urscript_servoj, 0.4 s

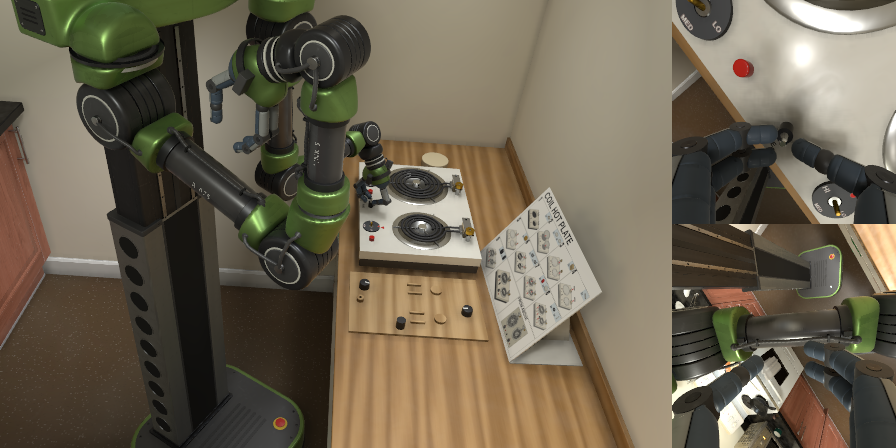R joints -1 61 118 -1 112 1, 303 -214 1597, -47 -1 -88, 88 0 -47, 40, tips 0 -29 145, 12 28 146, -12 28 146. L joints 80 -6 100 33 -91 91, 184 565 949, -12 7 -99, 98 -15 -13, 12, tips 0 15 129, 12 -14 130, -12 -13 130. Torso joints 825. Base. Camera 830 -824 2049, -38 69 -62, 85 52 6
servoj([-0.0209, 1.0703, 2.0681, -0.0136, 1.9613, 0.0105]) # right
rq_move(174) # right
set_thumb([0.000, -0.029, 0.145]) # right
set_index([0.012, 0.028, 0.146]) # right
set_middle([-0.012, 0.028, 0.146]) # right
servoj([1.3992, -0.1044, 1.7540, 0.5710, -1.5844, 1.5948]) # left
rq_move(231) # left
set_thumb([0.000, 0.015, 0.129]) # left
set_index([0.012, -0.014, 0.130]) # left
set_middle([-0.012, -0.013, 0.130]) # left
set_torso([0.825])
set_base([0.000, 0.000, 0.0000])

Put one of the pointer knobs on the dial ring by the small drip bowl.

servoj([1.3987, -0.1049, 1.7943, 0.5717, -1.6176, 1.6167]) # left
rq_move(230) # left
set_base([0.000, 0.000, 0.0002])
